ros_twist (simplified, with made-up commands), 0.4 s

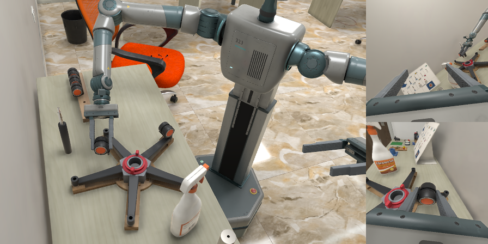R 709 -295 152, 63 56 -54, 65 -76 -4, 56. L 562 404 466, 68 -73 -7, -69 -60 -41, 128. Base. Camera 1264 358 1092, -64 -35 -68, -56 82 9

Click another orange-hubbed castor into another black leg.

right_twist: {linear: {x: 0.113, y: 0.200, z: 0.016}, angular: {x: -0.02, y: -0.01, z: -0.15}}
right_gripper: {position: 0.046}
left_twist: {linear: {x: 0.001, y: 0.002, z: -0.001}, angular: {x: 0.00, y: 0.00, z: 0.00}}
left_gripper: {position: 0.128}
cmd_vel: {linear: {x: 0.000, y: 0.000}, angular: {z: 0.000}}
